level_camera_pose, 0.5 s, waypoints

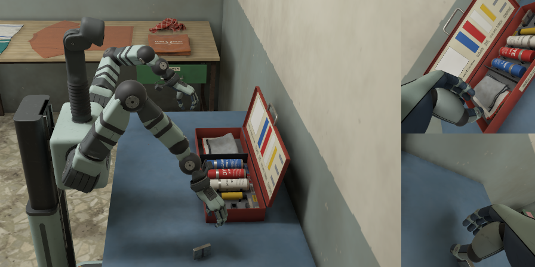R 77 1019 1165, 5 100 6, 72 1 -70, 36, tips 12 15 104, 18 64 105, 3 64 105, -11 65 102. L -29 907 1709, 9 100 -1, -99 9 9, 23, tips 13 -21 104, 18 -57 105, 3 -57 105, -11 -57 103. Base. Camera 1132, 1 52 86, 100 -3 0
R519755541505600506572501430036t500500500i500500500m500500500r500500500 L493727677509600499401509509023t500500500i500500500m500500500r500500500 B500500500

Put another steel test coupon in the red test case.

R510766527499600500547501412036 Li500499500
